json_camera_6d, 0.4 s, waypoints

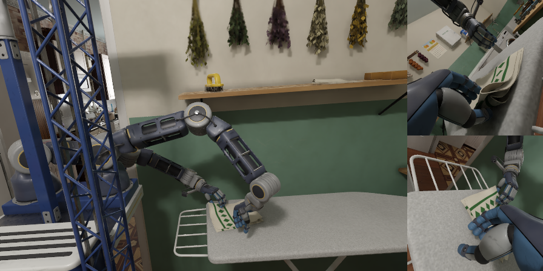R 140 335 803, 4 99 15, -46 -11 88, 27, tips 12 20 104, 18 59 105, 3 59 105, -10 60 102. L 69 329 1026, 49 86 -15, -60 45 66, 28, tips 12 -19 104, 18 -60 105, 3 -60 105, -11 -60 103. Camera 1470, -7 -97 -24
{"right": {"position": [0.140, 0.335, 0.803], "rotation": [-0.887, 0.103, -0.449, -0.459, -0.114, 0.881], "gripper": 0.027, "thumb": [0.012, 0.020, 0.104], "index": [0.018, 0.059, 0.105], "middle": [0.003, 0.059, 0.105], "ring": [-0.010, 0.060, 0.102]}, "left": {"position": [0.069, 0.329, 1.026], "rotation": [-0.637, 0.231, -0.736, -0.599, 0.453, 0.661], "gripper": 0.028, "thumb": [0.012, -0.019, 0.104], "index": [0.018, -0.060, 0.105], "middle": [0.003, -0.060, 0.105], "ring": [-0.011, -0.060, 0.103]}}

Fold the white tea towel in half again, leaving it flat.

{"right": {"position": [0.140, 0.335, 0.803], "rotation": [-0.887, 0.104, -0.449, -0.459, -0.114, 0.881], "gripper": 0.027, "thumb": [0.013, 0.019, 0.104], "index": [0.018, 0.059, 0.105], "middle": [0.003, 0.059, 0.105], "ring": [-0.010, 0.061, 0.102]}, "left": {"position": [0.064, 0.316, 1.038], "rotation": [-0.637, 0.230, -0.735, -0.599, 0.453, 0.661], "gripper": 0.030, "thumb": [0.012, -0.019, 0.104], "index": [0.018, -0.061, 0.105], "middle": [0.003, -0.061, 0.105], "ring": [-0.011, -0.060, 0.102]}}
